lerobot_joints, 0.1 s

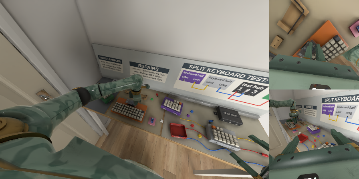R joints -33 45 23 104 -56 65 -130, 351 -366 165, 65 76 -9, 75 -61 24, 110. L joints 53 28 -63 87 91 -113 -151, 475 155 50, 0 0 -100, -85 -52 0, 13. Torso joints 413. Base. Head 21 47. Camera 117 28 597, 64 24 -73, 36 -93 0
{"right_j1.pos": -32.7, "right_j2.pos": 45.2, "right_j3.pos": 23.4, "right_j4.pos": 103.7, "right_j5.pos": -56.5, "right_j6.pos": 64.7, "right_j7.pos": -130.3, "right_grip.pos": 100, "left_j1.pos": 53.3, "left_j2.pos": 27.6, "left_j3.pos": -63.5, "left_j4.pos": 87.4, "left_j5.pos": 91.5, "left_j6.pos": -112.8, "left_j7.pos": -151.0, "left_grip.pos": 12, "t1.pos": 412.5, "forward.pos": 0.0, "left.pos": 0.0, "turn_left.pos": 0.0, "pan.pos": 20.8, "tilt.pos": 47.0}

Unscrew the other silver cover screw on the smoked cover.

{"right_j1.pos": -32.8, "right_j2.pos": 45.2, "right_j3.pos": 23.4, "right_j4.pos": 103.7, "right_j5.pos": -56.5, "right_j6.pos": 64.6, "right_j7.pos": -130.3, "right_grip.pos": 100, "left_j1.pos": 53.4, "left_j2.pos": 27.6, "left_j3.pos": -63.5, "left_j4.pos": 87.4, "left_j5.pos": 91.6, "left_j6.pos": -112.9, "left_j7.pos": -166.5, "left_grip.pos": 12, "t1.pos": 412.5, "forward.pos": 0.0, "left.pos": 0.0, "turn_left.pos": 0.0, "pan.pos": 20.7, "tilt.pos": 47.0}
